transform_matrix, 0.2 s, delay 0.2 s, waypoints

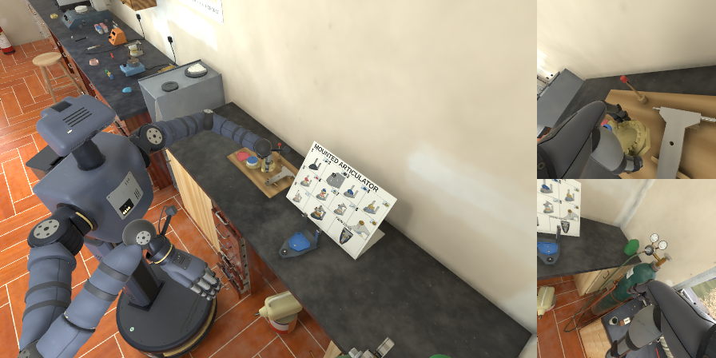R 473 -189 1169, 0 0 -100, 100 0 0, 96, tips 15 -12 123, 21 106 124, 4 106 125, -13 107 122, -28 104 102. L 441 538 933, -1 0 -100, 26 -97 0, 61, tips 15 -7 125, 24 -80 126, 7 -85 125, -10 -42 56, -22 -42 51. Base. Camera 780 -496 1973, -21 65 -73, 95 30 -1
right matrix: 0.001 1.000 -0.002 0.473 1.000 -0.001 0.000 -0.189 0.000 -0.002 -1.000 1.169; gripper: 0.096; thumb: 0.015 -0.012 0.123; index: 0.021 0.106 0.124; middle: 0.004 0.106 0.125; ring: -0.013 0.107 0.122; little: -0.028 0.104 0.102
left matrix: 0.966 0.260 -0.014 0.441 0.260 -0.966 0.001 0.538 -0.013 -0.004 -1.000 0.933; gripper: 0.061; thumb: 0.015 -0.007 0.125; index: 0.024 -0.080 0.126; middle: 0.007 -0.085 0.125; ring: -0.010 -0.042 0.056; little: -0.022 -0.042 0.051
base: 0.000 0.000 0.000

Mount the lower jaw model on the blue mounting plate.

right matrix: 0.001 1.000 -0.001 0.473 1.000 -0.001 0.000 -0.189 0.000 -0.001 -1.000 1.168
left matrix: 0.970 -0.241 -0.018 0.463 -0.241 -0.970 0.003 0.436 -0.019 0.002 -1.000 0.934; gripper: 0.047; thumb: 0.016 -0.022 0.124; index: 0.023 -0.072 0.124; middle: 0.006 -0.078 0.124; ring: -0.011 -0.044 0.055; little: -0.022 -0.042 0.050
base: 0.000 0.000 -0.001
